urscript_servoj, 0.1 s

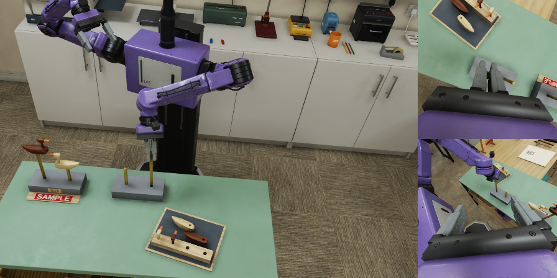R joints 149 78 92 124 116 88 -25, 311 -153 1283, 34 73 -59, 90 -44 -2, 94. L joints 134 29 55 114 65 88 82, 512 137 991, 45 25 -86, 50 -87 0, 11. Torso joints 695. Base. Camera 1422 572 2015, -72 -18 -67, -32 94 9
servoj([2.5941, 1.3682, 1.6001, 2.1691, 2.0229, 1.5300, -0.4300]) # right
rq_move(0) # right
servoj([2.3429, 0.5005, 0.9524, 1.9973, 1.1307, 1.5358, 1.4263]) # left
rq_move(226) # left
set_torso([0.695])
set_base([0.000, 0.000, 0.0000])

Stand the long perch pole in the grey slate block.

servoj([2.3309, 0.4979, 0.9475, 2.0012, 1.1195, 1.5269, 1.4417]) # left
rq_move(255) # left
set_base([0.000, 0.000, 0.0002])
